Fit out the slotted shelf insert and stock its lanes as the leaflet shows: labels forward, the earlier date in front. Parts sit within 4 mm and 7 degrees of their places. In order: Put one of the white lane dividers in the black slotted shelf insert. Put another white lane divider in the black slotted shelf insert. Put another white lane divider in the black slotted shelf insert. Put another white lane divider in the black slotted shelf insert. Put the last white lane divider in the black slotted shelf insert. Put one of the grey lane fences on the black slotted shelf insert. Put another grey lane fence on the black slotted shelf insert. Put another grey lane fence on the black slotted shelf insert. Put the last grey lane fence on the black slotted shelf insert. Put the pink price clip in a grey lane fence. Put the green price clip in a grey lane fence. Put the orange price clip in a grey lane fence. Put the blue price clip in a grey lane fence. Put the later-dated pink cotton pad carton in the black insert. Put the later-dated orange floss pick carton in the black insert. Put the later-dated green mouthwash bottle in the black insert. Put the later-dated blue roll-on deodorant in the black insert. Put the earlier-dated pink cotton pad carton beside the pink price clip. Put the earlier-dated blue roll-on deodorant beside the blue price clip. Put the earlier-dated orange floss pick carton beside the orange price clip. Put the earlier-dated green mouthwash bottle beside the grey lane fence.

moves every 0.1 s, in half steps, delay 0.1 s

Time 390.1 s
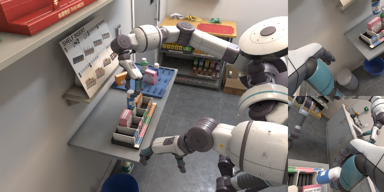C538 R483677479482596481569499428029t522533653i530582654m505583654e562634573 L521682375500600500594500467119t522514652i530370654m506370654e642606307

R433526425501476502500e440518367
R450550445501482502500e457530399
R468566467501490502500e474534440
R485572489
R496576499
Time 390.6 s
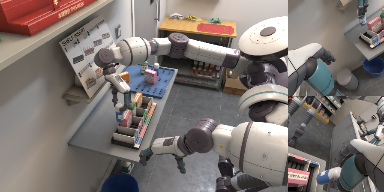C538 R470688464485597479580499440029t522533653i530582654m505583654e549640544 L521682375500600500594500467119t522514652i530370654m506370654e642606307

R501568502
R502560501502500501500e498528506
R500540500e499516502
R501520498e500504500
hold
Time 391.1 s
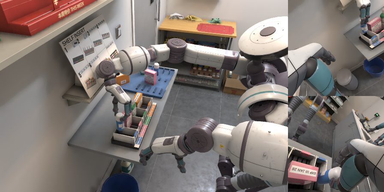C538 R470702464485597479580500440029t522533653i530582654m505583654e548648545 L521682375500600500594500467119t522514652i530370654m506370654e642606307

hold
hold
R499520502498496499500
R499544502496494499500
R499564502e498536499
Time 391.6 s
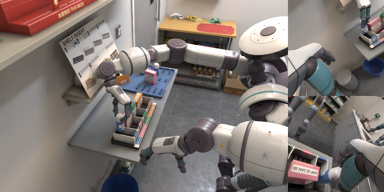C538 R470705464485596478581500441029t522533653i530582654m505583654e548649545 L521681375500600500594500467119t522514652i530370654m506370654e642606307

R500564500e496532499
R500550500e498526499
R502536501t501513497i499492498m501495498e499520502
R500518500t500504499i500497499m500498499
R500508500t500499500i500501500m500501500
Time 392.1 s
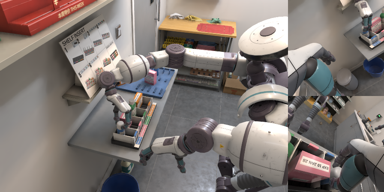C538 R470717464486596477581499442030t522533653i530582654m506583654e547657545 L521682375500600500594500467119t522514652i530370654m506370654e642606307

hold
R500502500i500501500m500501500
Rt500499500i500501500m500501500
Rt500497500i500503500m500503500
Rt500493500i500507500m500507500
Rt500494500
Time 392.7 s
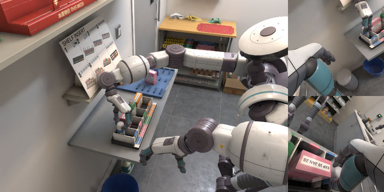C538 R470718464485596477581499442035t521530653i530585654m505586655e547658545 L521682375500600500594500467119t522514652i530370654m506370654e642606307

Rt500497500i500503500m500503500
R500498500
R500480500
R500458500m501499500
R502442501e501468502
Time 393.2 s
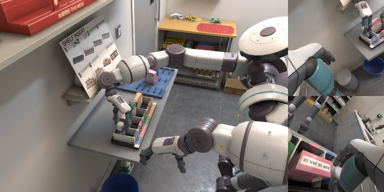C538 R470717464486596477581499442046t521525653i530591654m505591655e547657545 L521682375500600500594500467119t522514652i530370654m506370654e642606307

R508442502500504500500t500499500i500501500m500501500e503464511
R531460516501516498500e523466561
R560480531501528498500i500502500
R581496543501536498500t500498500m500501500
R589498546501540496500
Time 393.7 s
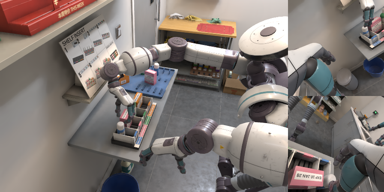C538 R476706466484597480575499434047t521524653i530592654m505592655e551649556 L521682374500600501594500467119t522514652i530370654m506370654e642606307

R587498545501540496500t500498500i500502500m500502500e570476621
R583500542499540496500i500501500m500501500e571474609
R573500541499540496500t500498500i500502500m500502500e571476597
R566500545497540495500e570474586
R553500552497540495500t500497500i500503500m500503500
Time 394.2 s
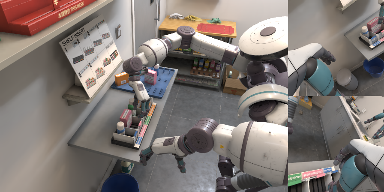C538 R496706478480597488548500412051t521522653i530594654m506594655e567643585 L521682375500600501594500467119t522514652i530370654m506370654e642606307

R544502555497540495500t500499500i500501500m500501500
R533500556497538495500t500498500i500502500m500502500e567478562
R526500558497538495500e567472556
R517500562497540497500t501497500i500503500m500503500
R509500566497540497500t501499500i500501500m500501500
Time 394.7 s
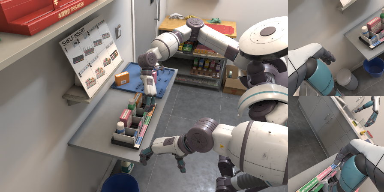C538 R506706492480598494516497401057t521519653i530597654m505597655e584636602 L521682375500600501594500467119t522514652i530370654m506370654e642606307

R503502568497538497500t500497500i500502500m500502500
R501500567497538497500t500499500m500501500e557476534
R500500569497540497500t500497500i500503500m500503500e556472529
R500498569497540497500t500499500i500501500m500501500e560472531
R502500570497540497500t500497500i500502500m500502500e555474525
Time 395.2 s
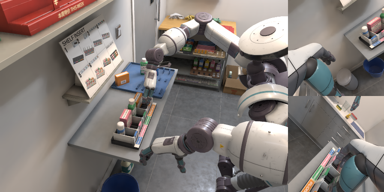C538 R507706509481598498481494402062t521517653i530599654m505600655e599631612 L521682375500600501594500467119t522514652i530370654m506370654e642606307

R502500570497538497500t500499500m500501500e554474523
R502502570497538497500t500497500i500503500m500503500e551470518
R502502570497540497500t500499500i499501500m500501500e552468516
R503500568497540497500t500497500i499503500m500503500e551486519
R502500570497540497500t500499500i500501500m500501500e549512525
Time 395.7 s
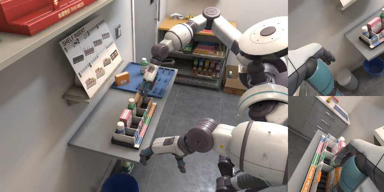C538 R507706526484599500449492415068t521514653i530602654m505602655e612624617 L521682375500600501594500467119t522514652i530370654m506370654e642606307

R502500570499540498500t500497500i500503500m500503500e548532529
R503502572499540498500t500499500i500501500m500501500e548530527
R504502570499538498500t500497500i500503500m500503500e546512520
R504500570497538497500t500499500i500501500m500501500e545508518
R504500568497540497500t500497500i500502500m500503500e540508514
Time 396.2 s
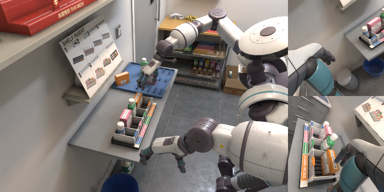C538 R507706544487599502423491437073t521511653i530605654m505605655e624629624 L521681375500600501594500467119t522514652i530370654m506370654e642606307

R504500570499540498500t500499500i500501500m500501500
R504502570499540498500t500497500i500503500m500502500
R504500568498540499500t500499500i500501500e533528514
R506502569499540498500t500497500i500503500m500503500e535534517
R506502569499540498500t500499500i500501500m500501500e528520511
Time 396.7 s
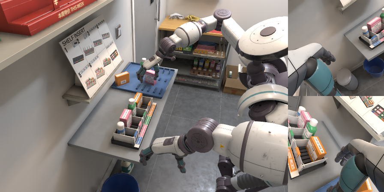C538 R508706561491600502406492468079t521508653i530608655m505608655e634632628 L521681375500600501594500467119t522514652i530370654m506370654e642606307

R505500566497538497500t500497500i500503500m500502500
R507500567499538498500t500498500i500501500
R507500567499540498500t500497500i500502500m501503500
R507502567499540498500t500499500i500501500m501501500
R507502567497540497500t500497500i500503500m500503500e512498502
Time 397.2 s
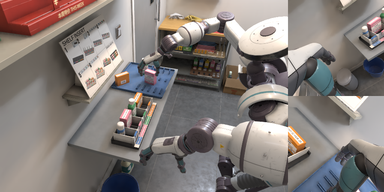C538 R510707579494600502400494502085t521505653i530610655m506611655e641636630 L521682375500600501594500467119t522514652i530370654m506370654e642606307

R507500567497538497500t500498500i500501500m500501500
R506500564499540498500t500497500i500503500m500503500
R508502563499540496500i500501500m500501500
R506502562499540496500t500498500i500503500m500503500
R506502562499538496500m500502500e500496500
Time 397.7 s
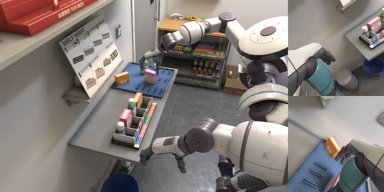C538 R511707595497600500407497536091t521502653i530614655m506614655e644637631 L521682375500600500594500467119t522514652i530370654m506370654e642606307

R506514548499530498500t500498500e496498499
R503524530501518498500e494498498
R502524513501508498500e494506500
Re496500499
R500500500
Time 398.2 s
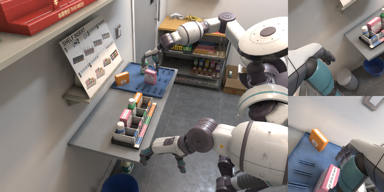C538 R513711606499600499417500556095t521500653i530616655m506615655e643637631 L521682375500600500594500467119t522514652i530370654m506370654e642606307

hold
hold
hold
R500520500t501501500i500499500m500499500
R500536500t501503500i500498500
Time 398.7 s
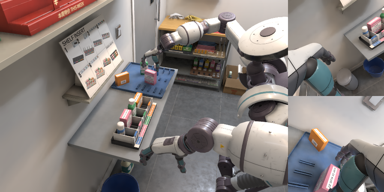C538 R513711606499600499417500556095t521500653i530616655m506616655e643637631 L521681375500600500594500467119t522514652i530370654m506370654e642607308

R500544500t501508501i500495501m500497500
R498536501t500502500i500498500
R500530500t500503500i500496500m500495500
R500522500t499502500m500495500
R500512500t500503500i500496500m500495500
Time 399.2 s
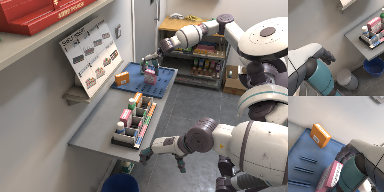C538 R512719606499600499417500556087t522505654i530611655m506612655e642640631 L521682375500600500594500467119t522514652i530370654m506370654e642607308

R500504500t500503500i500496500m500495500
Rt500498500i500496500m499500500
Rt500503500i500499500m500499500
Rt500510500i500496500m500497499
Rt501518500i500492500m500495499
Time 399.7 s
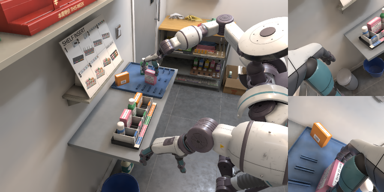C538 R512721606499600499417500556082t521506654i530607655m506608655e642641631 L521682375500600500594500467119t522514652i530370654m506370654e642607308

Ri500491500
R501488498t501517500i500489500m500493500
R501464496500498500500t500516499e506486500
R506450475500490500500e509480498 Le499498498
R513454437500476500500m500493499e513482500
R520472406500466500500e511488499
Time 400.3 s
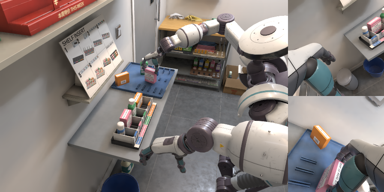C538 R513715604499600499416499554078t521509654i530607655m506607655e643639631 L521681375500600500594500467119t522514652i530370654m506370654e642606307

R520468393500462500500
R523474390500460500500
R522470387500458500500
R523474388498460499500e491484495
R524472386498460499500e487478494
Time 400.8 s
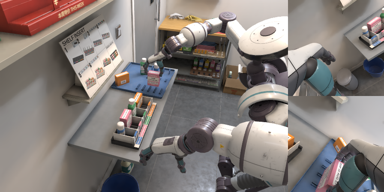C538 R519708579499600501403499524078t521508653i530606655m505607654e644636631 L521681375500600500594500467119t522514652i530370654m506370654e642607307

R524472386498460499500e483476493
R522472385498458499500e476476491
R519476389498458499500
R512478393498460499500
R502480398498460499500e448476480
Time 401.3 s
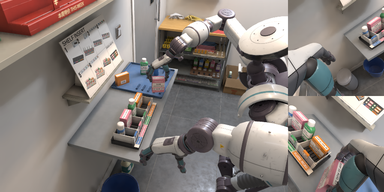C538 R525701551499600500401499489078t521508653i530606655m505607654e639631629 L521681375500600500594500467119t522514652i530370654m506370654e642606307

R491482399498460499500e437472475
R481484402498460499500e431476473
R472488406498460499500e424480469
R460492413498460499500
R451496414498460499500
